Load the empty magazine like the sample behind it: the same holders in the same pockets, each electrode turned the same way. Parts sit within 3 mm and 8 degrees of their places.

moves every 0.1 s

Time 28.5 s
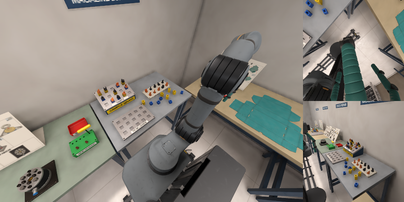C549 R588609351499600499577501564128e548539308

hold
R496499504
R489497509500499500500
R480497518500497500500
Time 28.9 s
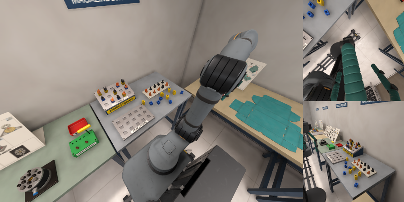C549 R584608353500600499576501565128e547539309

R472497526500495500491
R464498533500493500500
R460499536500492500464
R457500539500491500500
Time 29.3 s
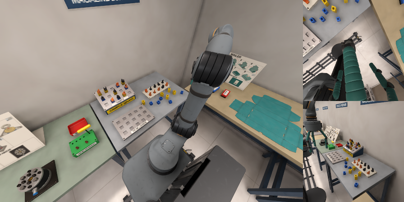C549 R569608368500600499569501572112e542539316

R457500539501491500460
R458500538501490500460
R458500538501489501460
R458500538501490501460
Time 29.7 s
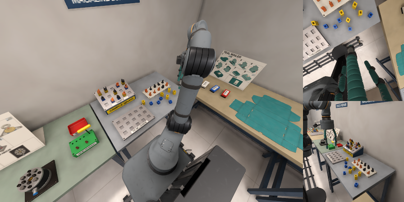C549 R550608385500600499557501582076e536540328

R457500538501490500460
R458500537501490500465
R458501538501490500500
R458505539501491501500
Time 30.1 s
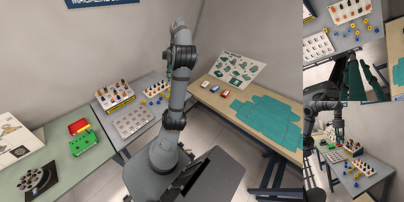C549 R532608402500600499544501590040e529544343

R459510538501492501500
R463516534501493500500
R470522527502495500500
R482523517502497501500
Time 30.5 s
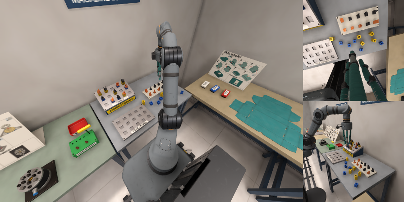C549 R517616415501600499536501593037e520550357

R493521509
R499513503
R501505501501500500500
hold
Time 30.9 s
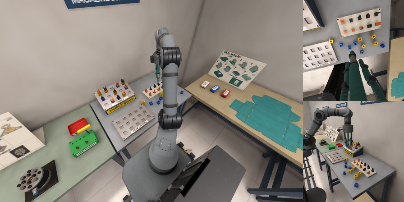C549 R516621417500600500535500594037e519551358

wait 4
R501500500
hold
hold
hold
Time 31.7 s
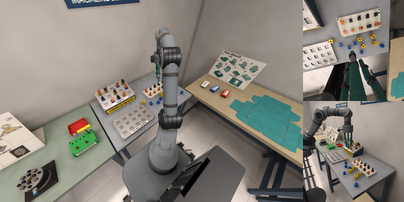C549 R516621417500600500535500594037e519551358

B500499500
B500490500
B500475500
B500460500
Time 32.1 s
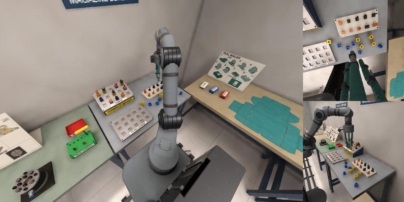C549 R516620417501600501535499594037e519551357

B501450500
B501445500
B500447500
B500456500
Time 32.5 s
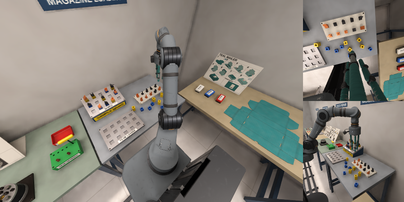C549 R516621417500600500535500594037e517551356

B500468500
B500483500
hold
hold
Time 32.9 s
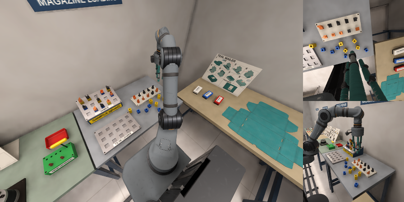C549 R516621417500600500535500594037e519551358

hold
hold
hold
hold
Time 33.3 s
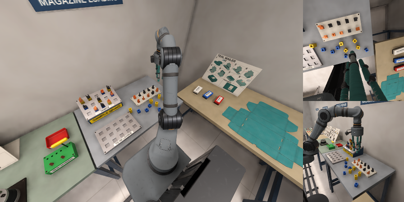C549 R516621417500600500535500594037e519551358

hold
hold
R500505500e500504500
R500512500e500512500
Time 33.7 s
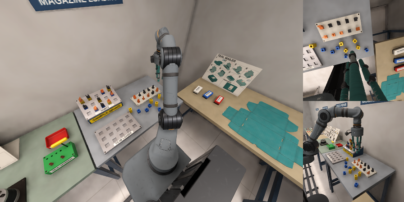C549 R516621417500600500535500594037e519550358

R500519500e500519500
R500523500e500521500
R500526500e500521500
R500524500e500520500
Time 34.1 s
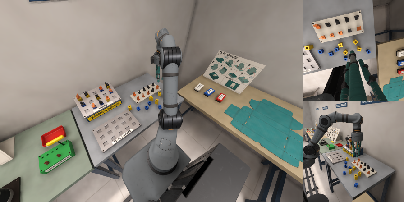C549 R516623417500600500535500594037e519550358

R500520500e500520500
R500520500e500520500
R500520500e500520500
R500520500e500520500
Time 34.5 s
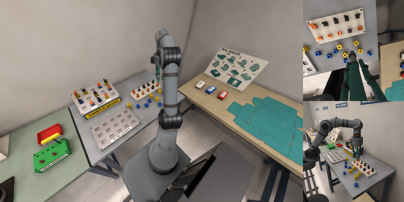C549 R516623417500600500535500594037e519550358

R500519500e500520500
R500519500e500520500
R500517500e500520500
R500512500e500518500
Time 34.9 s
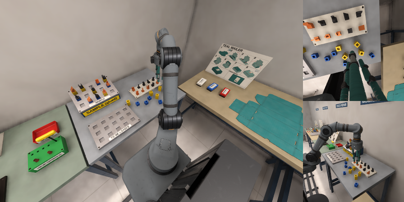C549 R516622417500600500535500594037e519550358

hold
hold
hold
hold
hold
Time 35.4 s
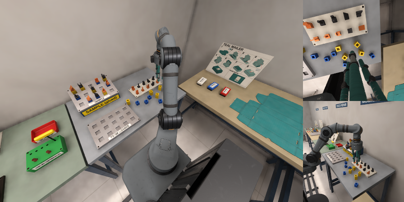C549 R516621417500600500535500594037e519551358

R499498507501500501500
R496496515502500502500
R493497525504500503500
R491499534506500505500
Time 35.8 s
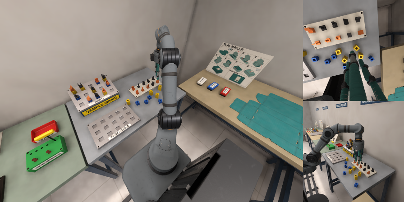C549 R514620423497600503535498594037e518554362

R490499542508500507500
R489500547510499508500
R487505549511500508500
R488512548510500508500
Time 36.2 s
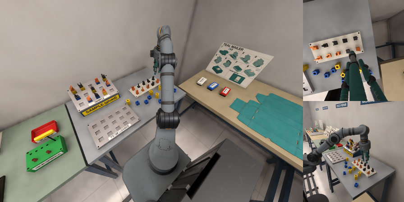C549 R510621442487598515535490593037e518565374

R490522541509500507500
R493531533507500505500
R496533523506500504500
R497532514
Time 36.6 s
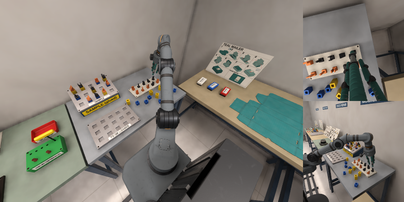C549 R506633456479595524536485592037e520574380

R499526507e506502497
R499518503502501501500e506500497
R500508501
hold
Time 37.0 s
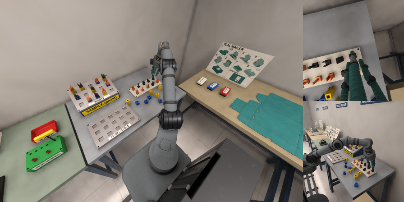C549 R506641457478594526537483591037e522574379

R500500500
hold
R500502501
R498507503500499500500
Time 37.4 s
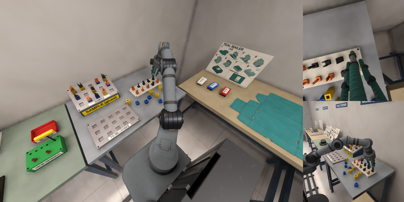C549 R506641458478594526537483591037e522574379

R496515505
R495520507
R495522507
R496517505
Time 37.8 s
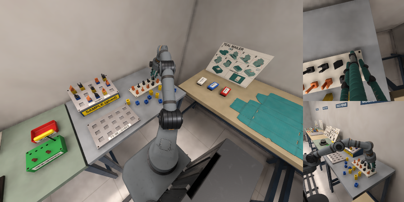C549 R504649460478594526536483592037e521579382

R498511503500500499482
R499504502
R500501501501500500500
hold
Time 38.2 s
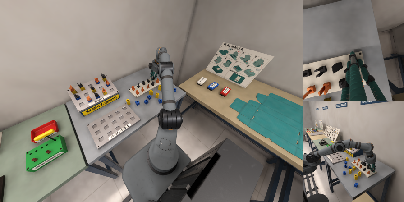C549 R503652461478594526536482592028e520580383

hold
hold
hold
R500500500500500500490
